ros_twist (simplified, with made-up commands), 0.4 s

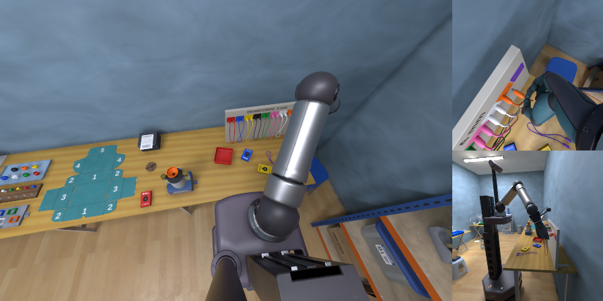R 590 -330 223, 31 61 -72, 27 -79 -55, 0, tips 18 38 107, 20 50 108, 7 45 63, -10 43 55, -22 42 51. Base. Camera 10 145 902, 51 -5 -86, -10 -99 0

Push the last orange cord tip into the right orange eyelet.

twist: {linear: {x: 0.025, y: 0.003, z: -0.001}, angular: {x: -0.02, y: 0.01, z: -0.02}}
gripper: {position: 0.000}
thumb: {thumb_x: 0.000, thumb_y: 0.000, thumb_z: 0.000}
index: {index_x: 0.000, index_y: 0.000, index_z: 0.000}
middle: {middle_x: 0.000, middle_y: 0.000, middle_z: 0.000}
ring: {ring_x: 0.000, ring_y: 0.000, ring_z: 0.000}
little: {little_x: 0.000, little_y: 0.000, little_z: 0.000}
cmd_vel: {linear: {x: 0.000, y: 0.000}, angular: {z: 0.000}}
